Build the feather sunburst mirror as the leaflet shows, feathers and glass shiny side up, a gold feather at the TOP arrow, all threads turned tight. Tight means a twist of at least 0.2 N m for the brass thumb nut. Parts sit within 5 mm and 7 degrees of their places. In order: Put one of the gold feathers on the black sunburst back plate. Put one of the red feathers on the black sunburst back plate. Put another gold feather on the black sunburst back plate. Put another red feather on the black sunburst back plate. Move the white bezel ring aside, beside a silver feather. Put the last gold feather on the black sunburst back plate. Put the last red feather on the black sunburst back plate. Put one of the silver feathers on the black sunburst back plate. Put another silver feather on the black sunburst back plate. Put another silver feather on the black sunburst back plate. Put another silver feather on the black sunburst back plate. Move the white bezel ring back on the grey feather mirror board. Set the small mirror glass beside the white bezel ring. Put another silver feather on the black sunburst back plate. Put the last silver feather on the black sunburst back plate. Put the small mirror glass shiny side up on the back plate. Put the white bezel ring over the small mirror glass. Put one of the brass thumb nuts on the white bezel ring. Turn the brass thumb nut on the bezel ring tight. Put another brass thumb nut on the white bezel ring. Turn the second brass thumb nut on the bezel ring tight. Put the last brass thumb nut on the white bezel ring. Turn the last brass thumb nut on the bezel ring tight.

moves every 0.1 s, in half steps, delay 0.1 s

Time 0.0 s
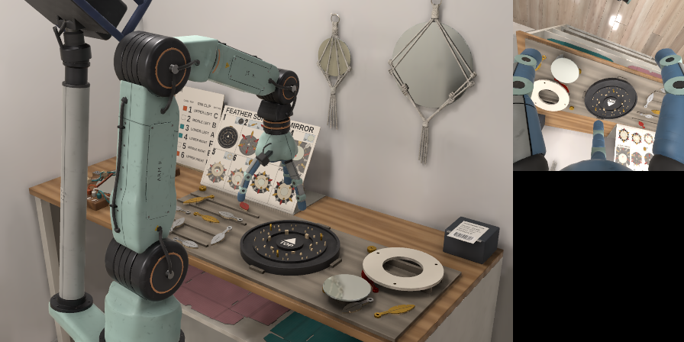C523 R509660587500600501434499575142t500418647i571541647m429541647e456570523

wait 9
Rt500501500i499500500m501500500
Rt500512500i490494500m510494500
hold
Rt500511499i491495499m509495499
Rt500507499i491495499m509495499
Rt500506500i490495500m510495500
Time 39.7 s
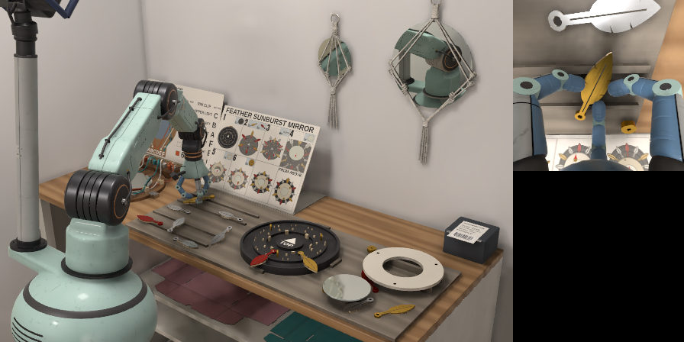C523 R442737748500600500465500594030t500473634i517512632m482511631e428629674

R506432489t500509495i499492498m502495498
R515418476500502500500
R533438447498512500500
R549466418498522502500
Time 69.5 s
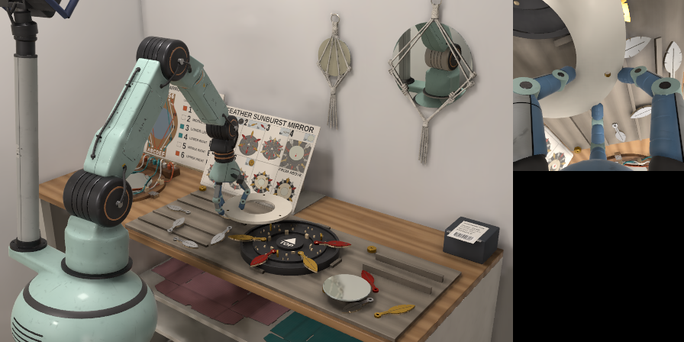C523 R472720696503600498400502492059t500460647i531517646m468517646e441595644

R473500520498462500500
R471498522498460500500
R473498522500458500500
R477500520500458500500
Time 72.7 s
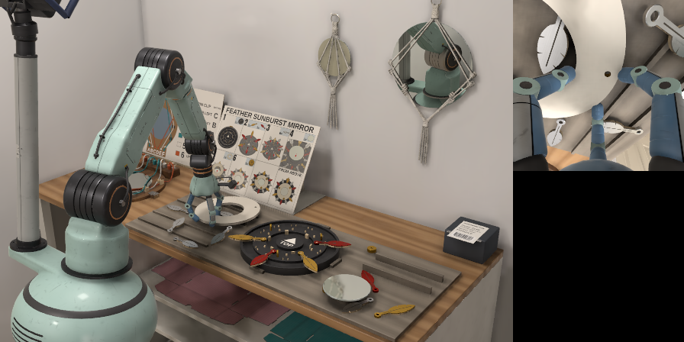C523 R456736707505600500438503422061t500458647i532518646m467518646e436604656

Ri502501500
Rt500499500
Rt500501500i503501500m499501500
Ri503502500m499502500
hold
Rt500501500
hold
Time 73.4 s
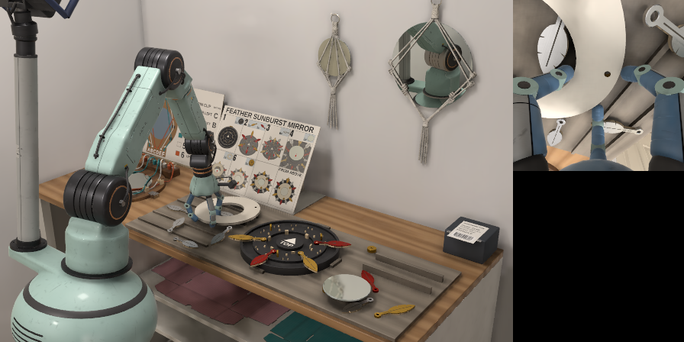C523 R456736707505600500438503422067t500457647i536520646m464520646e436604656

R500490500
R500470500500500502500
R498448500499500506500
R496432499499500506500m500501501
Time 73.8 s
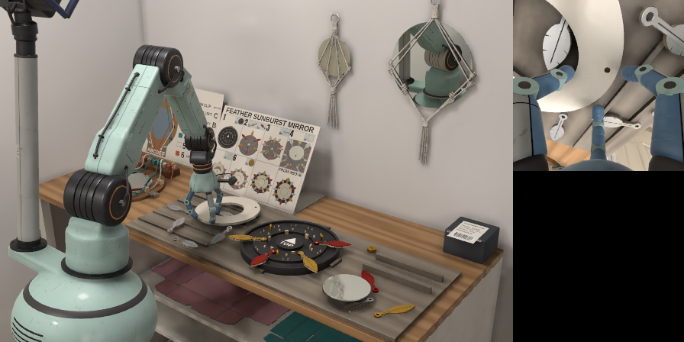C523 R456729707503600500438502422067t500458647i536520646m464520646e435601653

R496432501501500506500
R498446500
R500466500499500504500
hold
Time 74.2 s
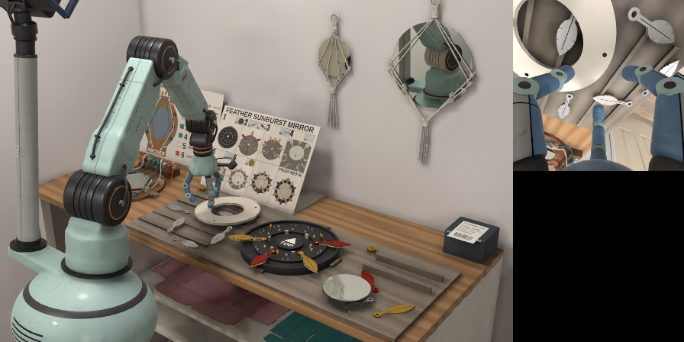C523 R455718707500600500438500422068t500458647i536520646m464521647e434595648

R500498500
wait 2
Rt500498500i502502501m498501500
Rt500489502i510506503m490506502
Rt500475503i523513503m477513503
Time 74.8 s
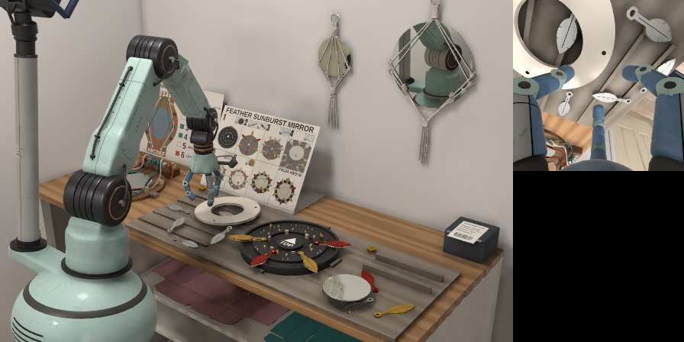C523 R455717707500600500438500422073t500455647i539522647m462522647e434595648

Rt500469501i529517500m471517500
Rt500474498i526515497m474515497
Rt500483497
Rt500490497i507504498m493504498
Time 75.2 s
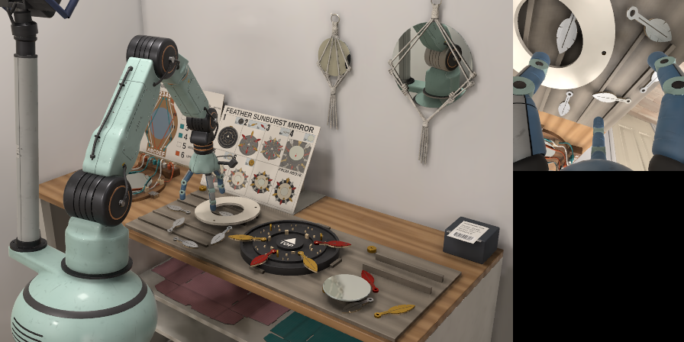C523 R455717707500600500438500422142t500422648i569540647m431540647e434595648

hold
Rt500499499
hold
R509500491500504500500t500514500i489494500m511494500
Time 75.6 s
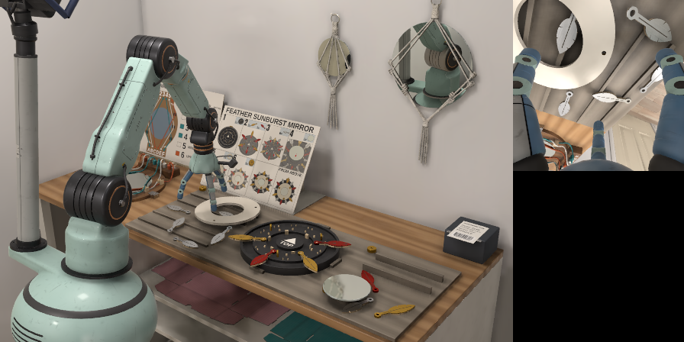C523 R455717707500600500438500422142t500418646i571541646m429541646e434595648

R525500476500512500500
R548500457500522500500t500512500i490494500m510494500
R568502438500530500500t500507500i491495500m509495500
R580502424500534500500t500505500i490494500m510494500
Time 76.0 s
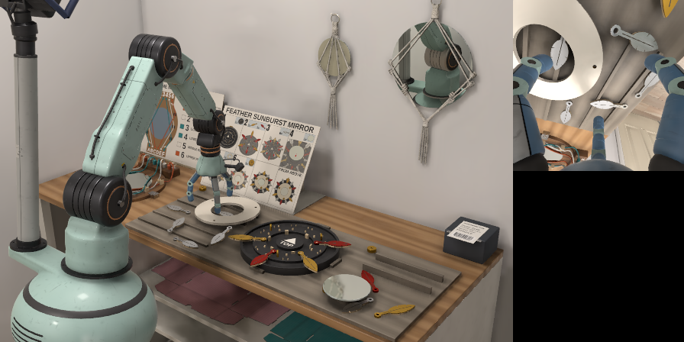C523 R465718698499600500426500432119t500433647i559534647m442534647e438593643

R587502419500538498500t500505500i490494500m510494500
R589502416500540498500t500505500i490494500m509494500
R589502414498540498500t500507500i490494500m510494500
R589500416498540500500t500508500i490494500m510494500
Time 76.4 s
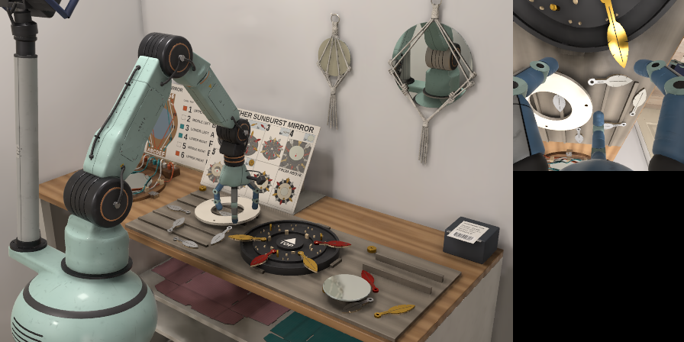C523 R485718680500600500410500457096t500439647i546527647m453527647e445591635

R589502418500540500500t500509500i490494497m510494498
R591502416500540498500t500509500i490494493m510494493
R591502414498540498500t500508500i490494489m511494489
R591502416498540498500t500508500i490494489m511494488
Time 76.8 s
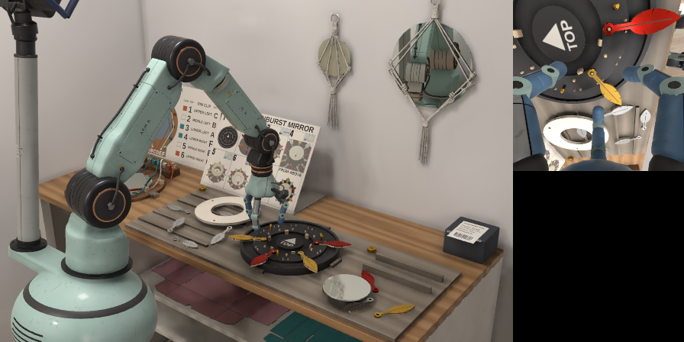C523 R505718661499600501401499487068t500450647i533519641m467519641e455593628

R591502416498540498500t500512493i496498494m504498494
R589502416498540498500t500512490i496498496m503498496
R589502416500540498500t500512488
R591502416500540498500t500508496i497499498m502499498
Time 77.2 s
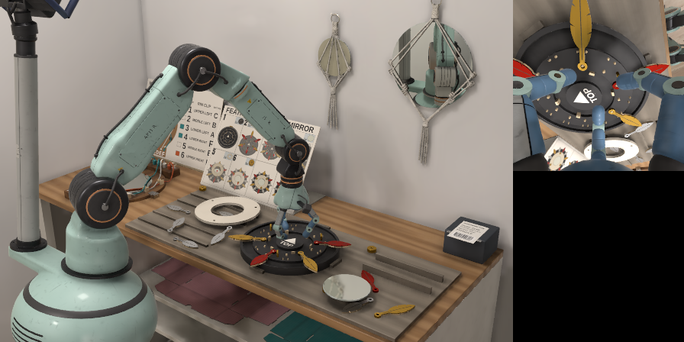C523 R525719643500600501402500518049t500465638i527516633m473516633e465597620

R589502416498538498500t500503502i495497497m505497497
R589502418498538498500t500498502i500500499m501500500
R589502418500540498500t500501495i501500500
R591502414500540498500t500501497i499500500m501500500
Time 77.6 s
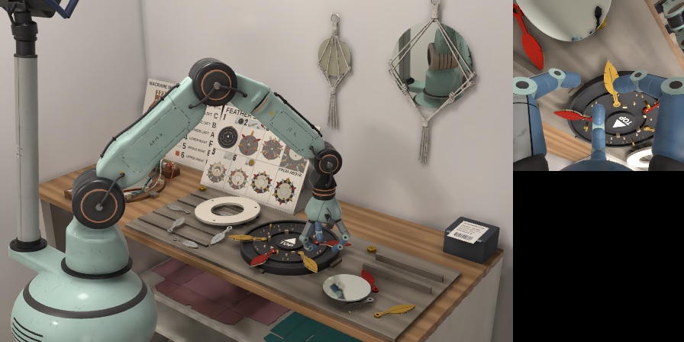C523 R545719624500600500411500546045t500467637i525515632m475515632e476605612

R591502416500540498500t500501497i501501501m499501500
R589502418500540498500t500500499i499500500m501499499
R589502416500540500500t500501498i502501501m498501500
R585504419500542498500
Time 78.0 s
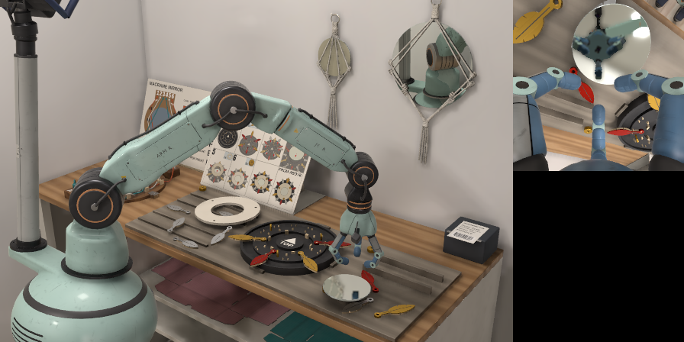C523 R565719606499600501429499571044t500468633i525515632m475515632e487618602

R580506424498548498500t500501499
R570522437498538498500
R557550449500520498500
R538564466
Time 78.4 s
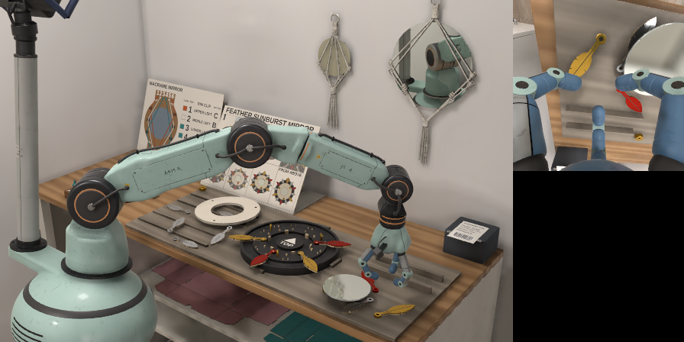C523 R580725592499600500451500587045t500469633i526516633m473515632e497639593

R518558485
R506538499
R500516502
hold
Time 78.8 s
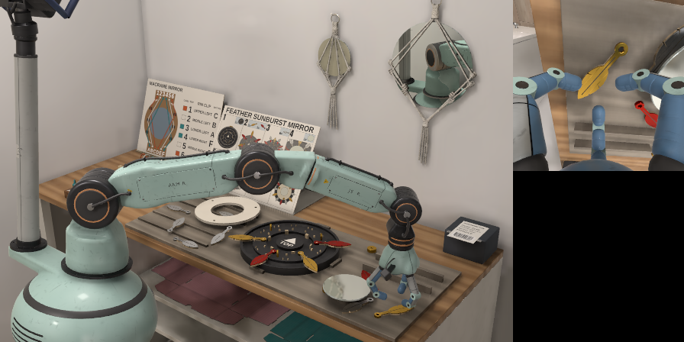C523 R582734590500600500451500587045t500469632i526516633m473515632e499647591

hold
R502508502
R505518503
R505528503
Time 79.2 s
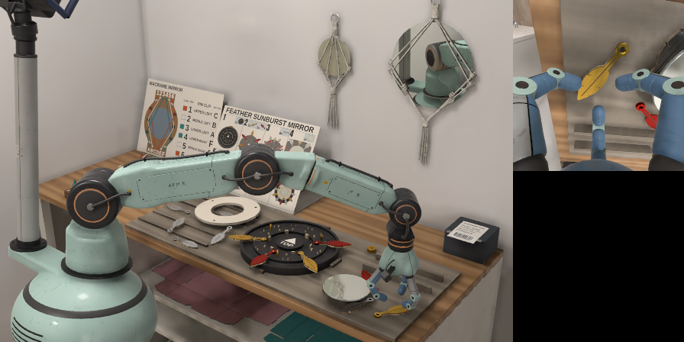C523 R583736590500600500451500587045t500469632i526516633m473515632e499649592

R504530501
R502526502
R500518500
R500510500
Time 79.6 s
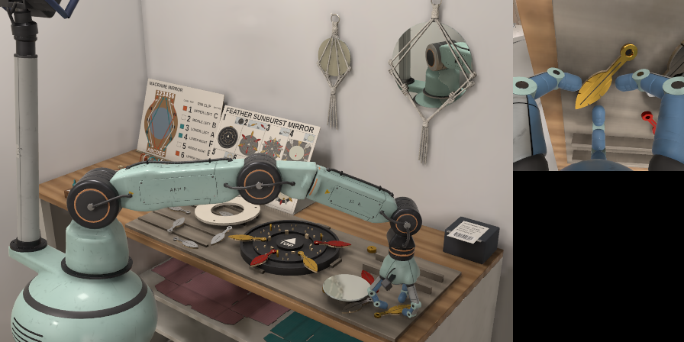C523 R583741590500600500451500587045t500469632i526516633m473515632e500654591

hold
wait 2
Rt500503500i496497500m504498500
hold
Rt500503500i496497500
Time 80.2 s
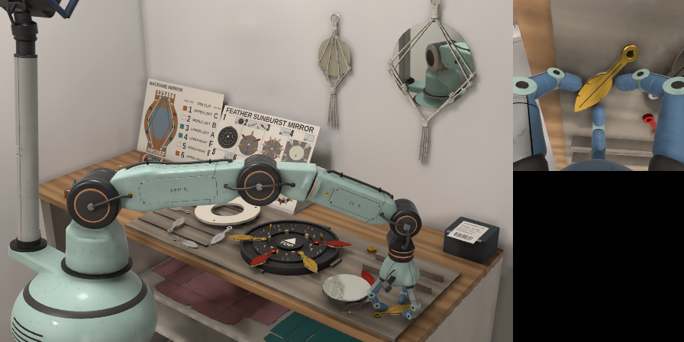C523 R583742590500600500451500587042t500470632i525514633m475515632e500654591

Rt500505500i496498500m504498500
Rt500505500i496498500m504498500
Ri496498500m504498500
Rt500499500i499499500m500499500
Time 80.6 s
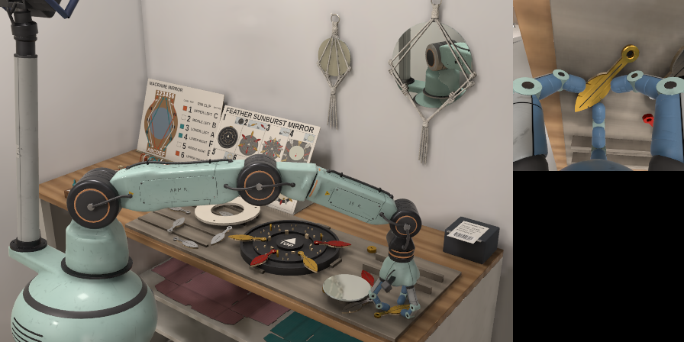C523 R583741590500600500451500587034t500475633i521512633m479513633e500654591

Rt500501498i496497497m503497498
Rt500504497i493496495m506495496
Rt500506497i492495495m507495495
Ri494495496m506495496
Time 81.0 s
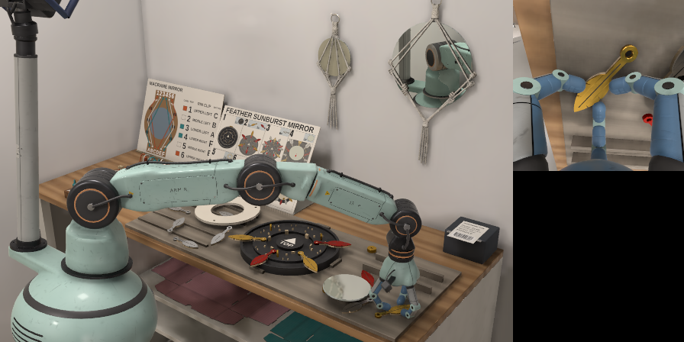C523 R583741590500600500451500587031t500474632i518512632m481513632e500654591

Rt500508497
Rt500507497i495494497m504494498
Ri496494497
hold
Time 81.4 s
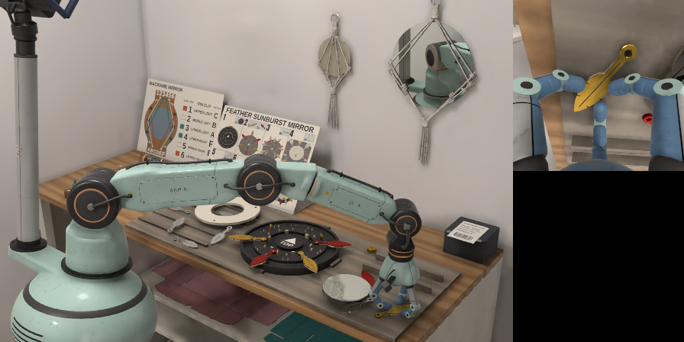C523 R583741590500600500451500587030t500474633i517512632m483513631e500654592

hold
R500500500i496493497m503493497
hold
R500498500
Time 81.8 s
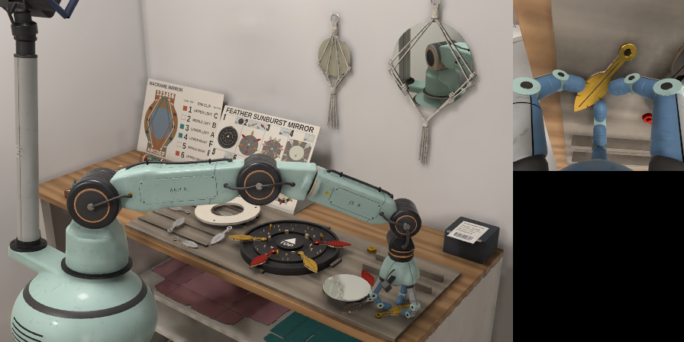C523 R583741590500600500451500587030t500473633i518511632m483512631e500654592

R500486500
R500462500i497494497m502493497
R497432507
R491408520
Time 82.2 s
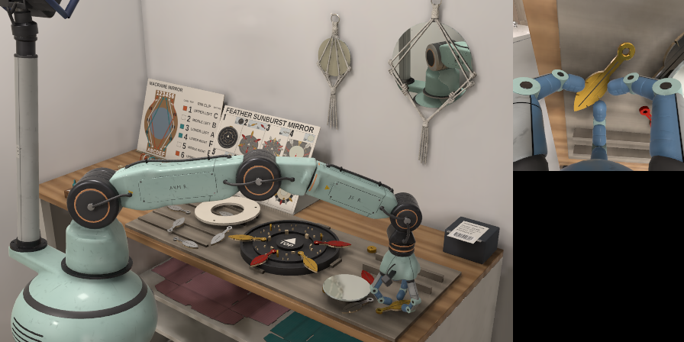C523 R583733591501600500451500587030t500473634i518511632m483512631e499647592

R481416547500494500500t500509495i498494498m501493498
R466448584500486500500
R453478610500482502500
R450492618500482502500
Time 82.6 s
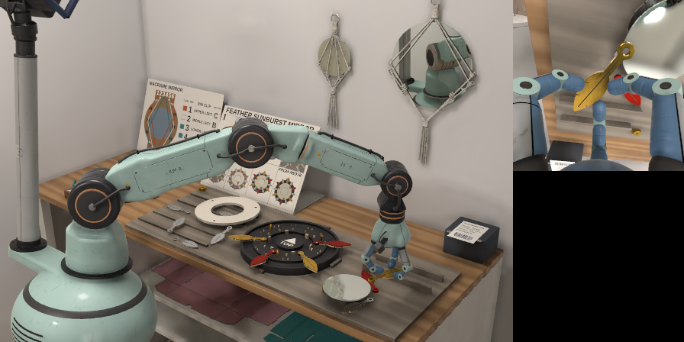C523 R576721607501600500443500582030t500473634i518510632m483512631e493630602

R450498618500482500500
R450500618502482500500
R450500616502484500500
R450500618502484500500
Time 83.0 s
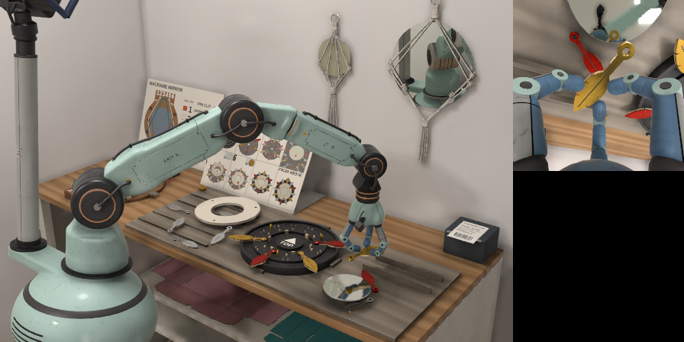C523 R565720633501600501433500574030t500473634i518510632m483512631e487622615

R451500620502482500500
R450500618502482500500
R450500618500484500500t500509494i499494498m500493499
R450500618500484500500
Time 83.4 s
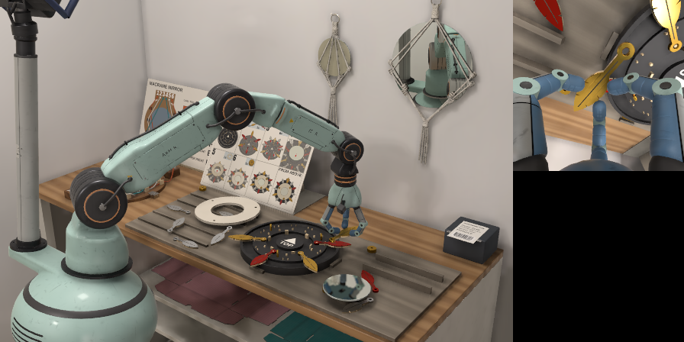C523 R554720660502600501424501565030t500473634i518510632m483512631e481620628

R452500618502482500500
R452500618502484500500
R453512610502484500500
R461532597502486500500
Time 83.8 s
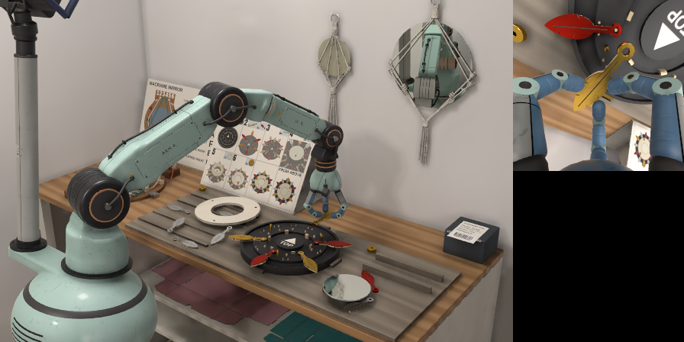C523 R543721685502600502416501555031t500473633i518510632m482511632e475624639

R474546569502490500500
R489550534
R497538510
R500518500
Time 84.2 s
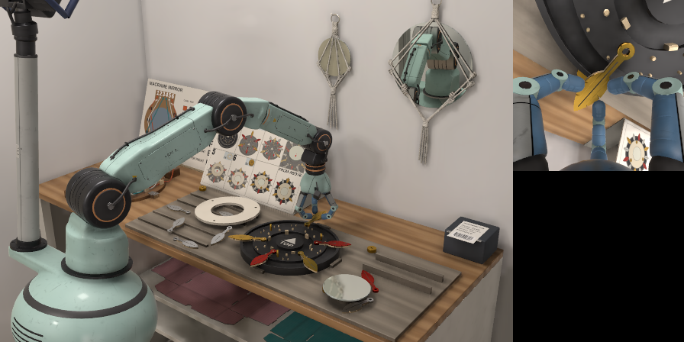C523 R539731695502600502414500551031t500473633i518510632m482511632e475632645

hold
hold
R498506500500502500500
R496514501500504500500
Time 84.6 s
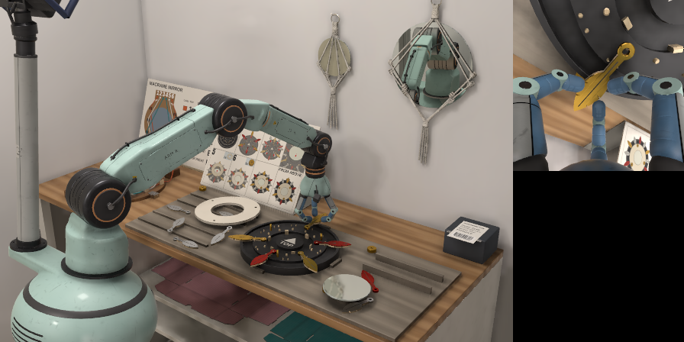C523 R539732695502600502414500552031t500473633i518510632m482511632e475632645

R496514501
R498508498
R497506496
R498506498
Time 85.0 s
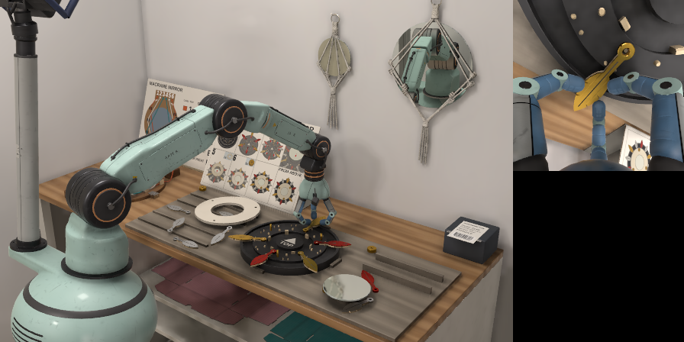C523 R538734695502600502415500553031t500473633i518510632m482511632e475633645

hold
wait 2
Rt500505497i499497499m501497498
Rt500501500i499500500m501500500
Rt500498500i502501500m498501500
